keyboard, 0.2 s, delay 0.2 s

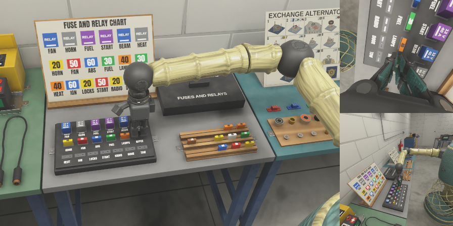R -51 881 777, 0 100 0, -20 0 98, 8. Base. Camera 1747, 4 71 70, 100 -6 0

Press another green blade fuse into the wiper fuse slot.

> f4 x8
